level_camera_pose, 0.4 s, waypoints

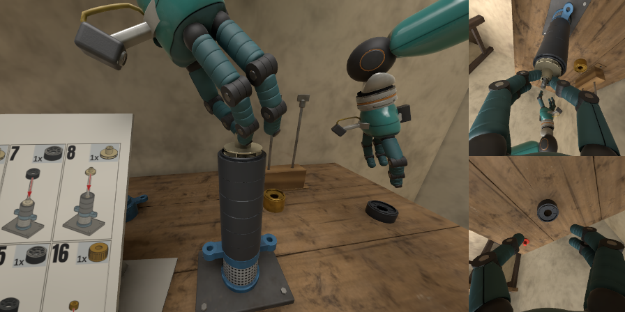R 341 152 320, 37 93 -8, 36 -6 93, 73, tips 0 -46 145, 12 44 147, -12 44 147. L 11 33 179, 50 86 5, -42 19 89, 18, tips 0 11 145, 12 -15 144, -12 -33 146. Base. Head -10 20. Camera 280, 0 35 94, 100 0 0
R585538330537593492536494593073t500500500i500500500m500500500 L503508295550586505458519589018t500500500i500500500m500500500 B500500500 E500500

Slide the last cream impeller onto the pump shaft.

R594551329530593479570494572073 L503508295550586505459519589002t500491496i500512495
